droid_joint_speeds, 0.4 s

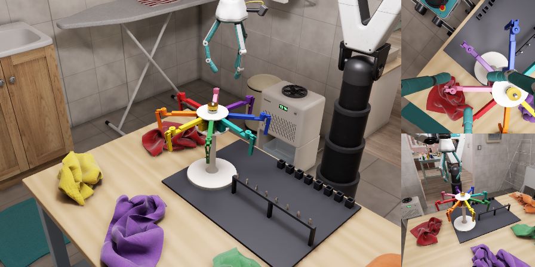R joints 120 54 -112 130 104 -81 64, 450 -195 310, 0 0 -100, 99 13 0, 66, tips 0 -38 200, 35 20 200, -35 20 200. Torso joints 488. Base. Camera 1308 514 803, -61 -58 -54, -69 72 0

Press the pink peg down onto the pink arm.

[-0.05, 0.14, -0.17, 0.04, -0.18, 0.09, 0.71, 0.76, 0.000, 0.018, -0.001, -0.016, -0.009, 0.000, 0.016, -0.010, 0.000, 0.000, 0.000, 0.000, 0.000]
